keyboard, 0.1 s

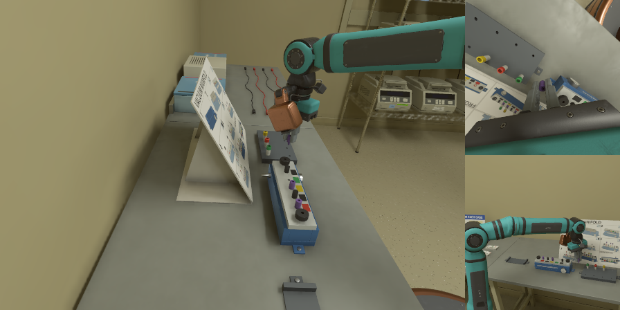R 188 359 712, 0 100 1, 72 1 -69, 12. Base. Camera 468, 3 52 86, 100 -6 0

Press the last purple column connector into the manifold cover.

> a4 r2 s23 x12
